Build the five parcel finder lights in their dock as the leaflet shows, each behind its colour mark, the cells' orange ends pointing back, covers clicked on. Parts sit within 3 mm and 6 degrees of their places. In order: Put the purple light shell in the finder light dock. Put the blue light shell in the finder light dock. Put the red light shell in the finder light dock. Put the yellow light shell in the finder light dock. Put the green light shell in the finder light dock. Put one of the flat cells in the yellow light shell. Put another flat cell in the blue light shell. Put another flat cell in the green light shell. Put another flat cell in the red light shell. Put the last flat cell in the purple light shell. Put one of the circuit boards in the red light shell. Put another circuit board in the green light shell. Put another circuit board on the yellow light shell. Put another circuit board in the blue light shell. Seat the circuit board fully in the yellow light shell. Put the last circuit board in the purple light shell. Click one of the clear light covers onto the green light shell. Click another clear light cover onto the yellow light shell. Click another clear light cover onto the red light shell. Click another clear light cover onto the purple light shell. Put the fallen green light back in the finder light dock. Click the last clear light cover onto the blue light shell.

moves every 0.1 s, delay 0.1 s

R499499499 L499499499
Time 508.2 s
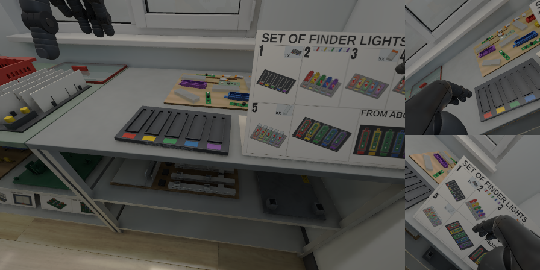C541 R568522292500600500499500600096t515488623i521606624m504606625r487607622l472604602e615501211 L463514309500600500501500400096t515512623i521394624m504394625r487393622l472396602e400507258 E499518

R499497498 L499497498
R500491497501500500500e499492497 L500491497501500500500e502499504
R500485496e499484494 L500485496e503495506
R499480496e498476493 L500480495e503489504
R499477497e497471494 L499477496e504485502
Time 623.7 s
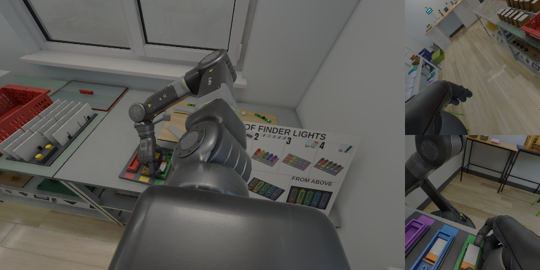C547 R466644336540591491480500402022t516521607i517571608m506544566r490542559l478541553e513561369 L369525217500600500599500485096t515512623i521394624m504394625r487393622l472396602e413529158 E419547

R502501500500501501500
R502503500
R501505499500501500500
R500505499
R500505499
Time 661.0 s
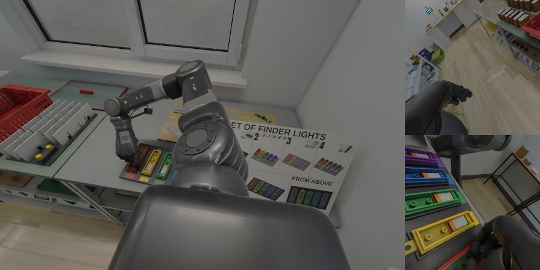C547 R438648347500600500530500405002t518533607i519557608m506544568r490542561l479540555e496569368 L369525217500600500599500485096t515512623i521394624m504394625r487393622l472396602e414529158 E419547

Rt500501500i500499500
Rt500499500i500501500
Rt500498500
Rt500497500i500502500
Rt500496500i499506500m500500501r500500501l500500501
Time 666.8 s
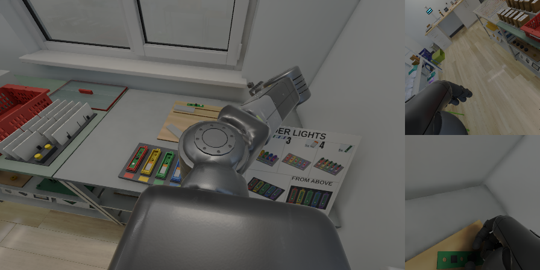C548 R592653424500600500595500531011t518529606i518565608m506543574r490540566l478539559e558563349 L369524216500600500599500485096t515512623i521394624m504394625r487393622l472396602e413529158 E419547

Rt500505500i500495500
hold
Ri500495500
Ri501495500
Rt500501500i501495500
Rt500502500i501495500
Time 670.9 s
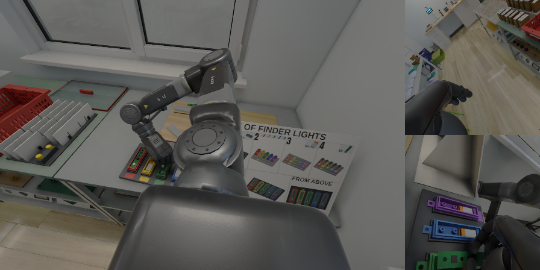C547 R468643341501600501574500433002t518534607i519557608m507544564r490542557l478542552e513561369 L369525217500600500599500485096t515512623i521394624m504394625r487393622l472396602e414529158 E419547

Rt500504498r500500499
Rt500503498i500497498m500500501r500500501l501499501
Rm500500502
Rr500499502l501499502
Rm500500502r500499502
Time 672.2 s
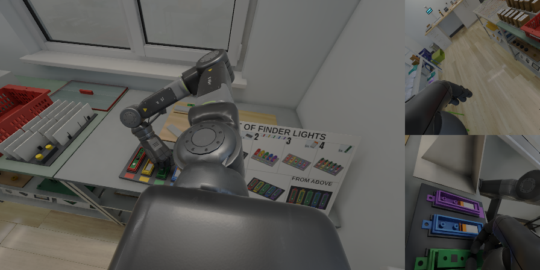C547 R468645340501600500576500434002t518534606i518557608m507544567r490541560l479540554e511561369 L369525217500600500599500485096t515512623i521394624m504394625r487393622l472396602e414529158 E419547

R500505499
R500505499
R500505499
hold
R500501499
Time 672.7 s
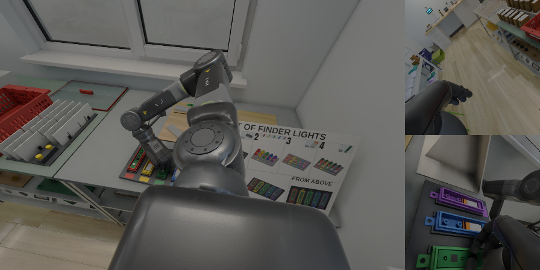C547 R468648340500600500576500435002t518534606i518557608m507544567r490541560l479540554e510562369 L369525217500600500599500485096t515512623i521394624m504394625r487393622l472396602e414529158 E419547

hold
hold
R501499499
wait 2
Rt500501499i501498499
Rt499500500i500499500
Rt500499500i500501500
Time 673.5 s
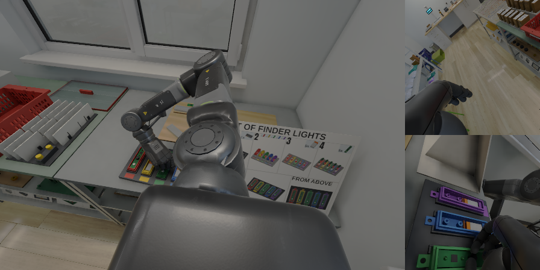C547 R468648340500600500576500435002t518534606i519557608m507544567r490541560l479540554e510562369 L369525217500600500599500485096t515512623i521394624m504394625r487393622l472396602e414529158 E419547

Rt500498500i499502500
Rt500497500i499503500
Rt500496500i499506499m500500502r500500502l500500502
Rt500498500l500499502
Rm500499504r500499503l500499502
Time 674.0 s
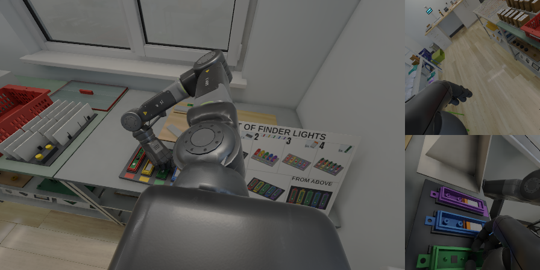C547 R468648340500600500576500435009t518530606i518563608m507544568r490541561l478540555e510562369 L369525217500600500599500485096t515512623i521394624m504394625r487393622l472396602e414529158 E419547

R500492499t500499500i500502500m500499504r500499503l501499503
R500481499m500500504r500499503
R507476503500506500500l500500502
R521480510500516500500m500500502r500500502l500500502
R534488517500526500500l500500501
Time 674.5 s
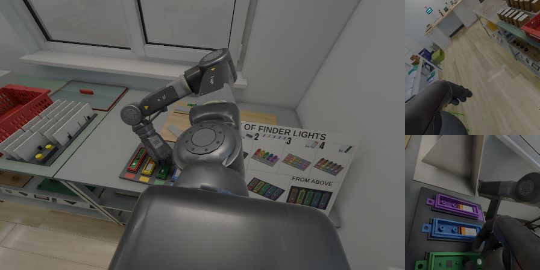C547 R471641342500600500570500428011t518529606i518565608m507543573r490540565l479539559e519559368 L369525217500600500599500485096t515512623i521394624m504394625r487393622l472396602e414529158 E419547

R542495521500532500500e560487484
R545498523500535500500e560488479
R545499523500535500500
R544499523500535500500
R544499523500536500500
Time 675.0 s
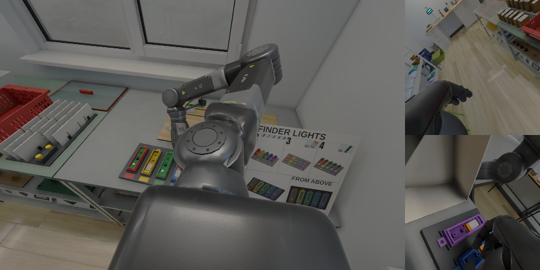C547 R493639354500600500517500401011t518529606i518565608m507543574r490540566l479539559e546552357 L368525217500600500599500485096t515512623i521394624m504394625r487393622l472396602e413529158 E419547

R544499523500536500500e541493470
R544499523500535500500e537497470
R544500523500535500500e532499471
R543500523500535500500e528500472
R540505521500532499500e522504476
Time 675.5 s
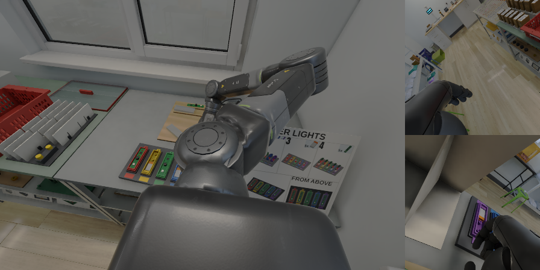C547 R516640366499600499455499411011t518529606i518565608m507543574r490540566l479539559e565550342 L368525217500600500599500485096t515512623i521394624m504394625r487393622l472396602e413529158 E419547

R534513518501528499500e515509484
R524518513501520499500e510512489
R512520507501510500500
R503516502500504500500
R499507500
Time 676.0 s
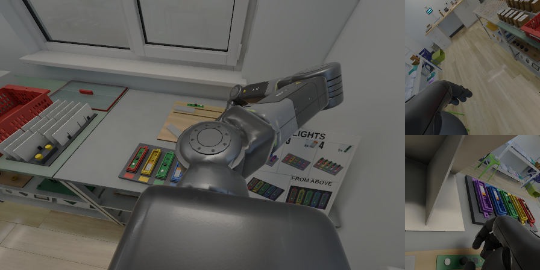C547 R527648372500600500430499429011t518529606i518565608m507543574r490540566l479539559e569555338 L368525217500600500599500485096t515512623i521394624m504394625r487393622l472396602e413529158 E419547

hold
hold
hold
R499503499
R499508499501499500500
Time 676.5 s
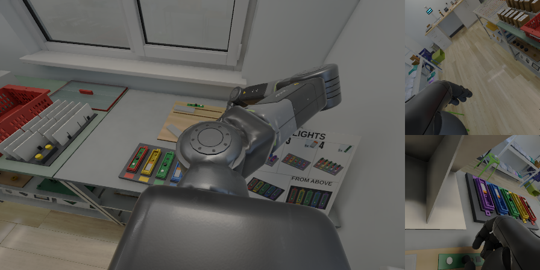C547 R527649372500600500430500429011t518529606i518565608m507543574r490540566l479539559e569556338 L368525217500600500599500485096t515512623i521394624m504394625r487393622l472396602e413529158 E419547

R499509499
R499508499
R499505499
R499503499
hold
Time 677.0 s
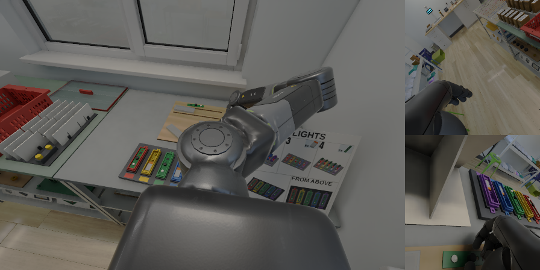C547 R527653372500600500430500428011t518529606i518565608m507543574r490540566l479539559e568558339 L368525217500600500599500485096t515512623i521394624m504394625r487393622l472396602e413529158 E419547

hold
Rt500503500i500497500
Rt500505500i500495500
hold
Rt500503500i501495500
Ri501495500
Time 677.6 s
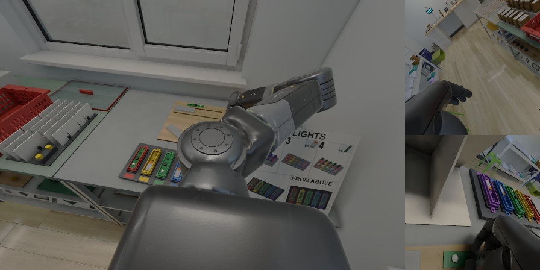C547 R527653372500600500430500428003t518533606i518560608m507543574r490540566l479539559e568558339 L368525217500600500599500485096t515512623i521394624m504394625r487393622l472396602e413529158 E419547

Rt500502500i501495500
Rt500501500i500497500
Rt500500499i500498499m500500499r500500499
Rt500502498i500497498m500500497r500500497l501500498
hold
Rt501505498i501495498m500500497r500500497l501500497
Rm500500497r500500497
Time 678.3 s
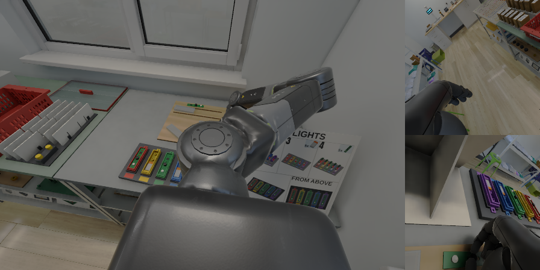C547 R527653372500600500430500428002t518534606i518557608m507543571r490540563l479539557e568558339 L368525217500600500599500485096t515512623i521394624m504394625r487393622l472396602e413529158 E419547

Rt500503499i501496498m500500497r500500497l500500497
Rt500502499i500497498m500500497r500501498l500501498
Rm500501498
hold
R498499500
hold
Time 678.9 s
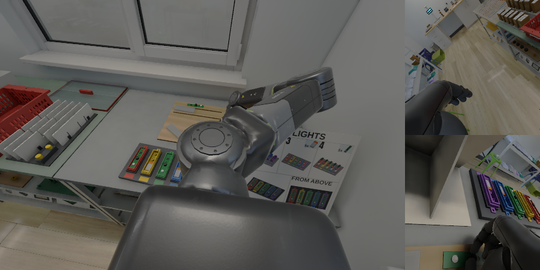C547 R527653372500600500430500428002t518534606i518557608m507544567r490541560l479540554e568558339 L368525217500600500599500485096t515512623i521394624m504394625r487393622l472396602e413529158 E419547

hold
hold
R499487499
R496474500
R482467504500502499500e499483500
R465470509500504499500e492489509
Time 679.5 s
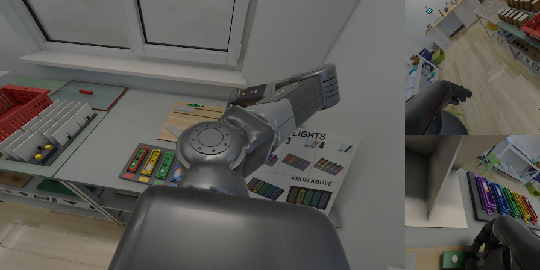C547 R526647372500600500430500428002t518534606i518557608m507544567r490541560l479540554e568553338 L368525217500600500599500485096t515512623i521394624m504394625r487393622l472396602e413529158 E419547

R449478512500506500500e485495517
R440488511500510500500e481500521
R436495505500515500500
R436498499500520500500
R437498490500526501500t500503499i501496498m500500501
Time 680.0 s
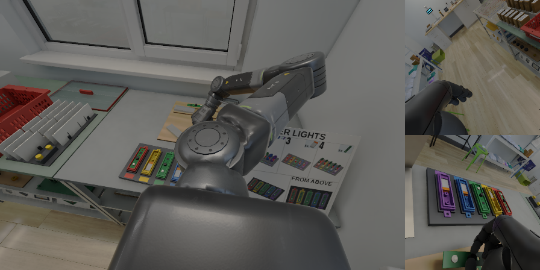C548 R498640377501600500418501442002t518534606i518557608m507544567r490541560l479540554e559551347 L368525217500600500599500485096t515512623i521394624m504394625r487393622l472396602e413529158 E419547

R440499483500531501500e486488510
R448499478501532501500t500504498i501495497m500500499r499501499l500501499e484481509
R458499477501530500500t500505498m500500498r499501498e477472511
R467498478501526500500i501494497m500500497l500501498e469466513
R477498482500519501500r500501498
